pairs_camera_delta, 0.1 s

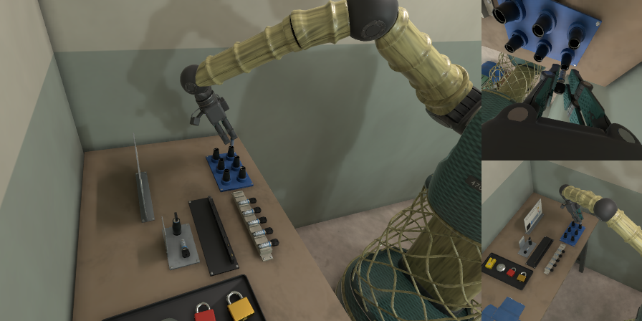R -45 -89 1024, 39 65 65, -35 -55 76, 19. Base. Camera 676, 9 -78 -61

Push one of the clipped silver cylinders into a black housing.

position x=+0 y=+5 z=+3 rotation rx=+0.0 ry=+0.0 rz=+0.0 grip=-19 | base forward=+0 left=+0 turn_left=+0.0
